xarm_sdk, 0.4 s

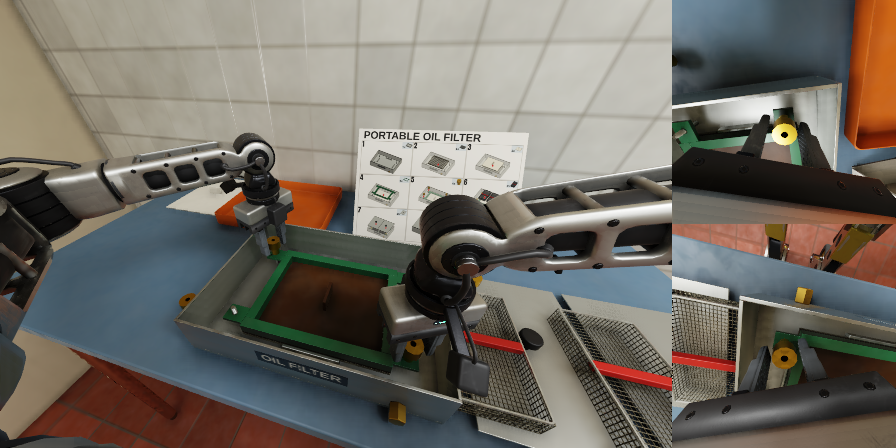R 311 -24 67, 0 0 -100, -49 87 0, 39. L 448 292 68, 1 0 -100, 96 -28 1, 39. Base. Head 19 36. Camera 123 29 405, 77 26 -58, 32 -95 0
right.set_servo_cartesian([311.2, -24.4, 67.3, 179.9, -0.2, -150.8])
right.set_gripper_position(303)
left.set_servo_cartesian([447.6, 291.9, 67.7, 179.7, -0.1, 73.6])
left.set_gripper_position(303)
base.move(0.0, 0.0, 0.0)
head.move(18.9, 35.5)

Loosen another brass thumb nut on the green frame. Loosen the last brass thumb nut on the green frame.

right.set_servo_cartesian([311.4, -23.9, 67.6, 179.9, -0.2, -204.8])
left.set_servo_cartesian([447.6, 292.1, 67.7, 179.7, -0.1, 19.7])
